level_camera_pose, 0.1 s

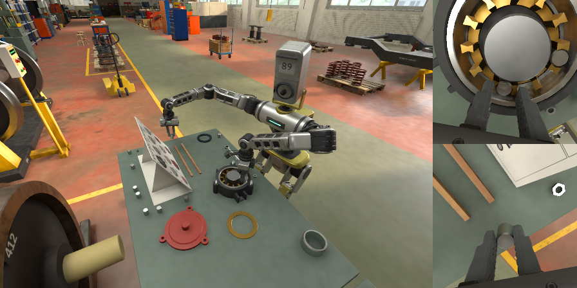R -289 697 1097, 0 100 0, -100 0 -8, 21. L 135 696 710, 0 100 1, 29 0 96, 28. Base. Camera 774, 0 58 82, 100 0 0
R428674524500600500400500492021 L534674428500600501529500596028 B500500500

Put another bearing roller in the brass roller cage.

R430664523500600500400500494018 L534668427500600501529500596028
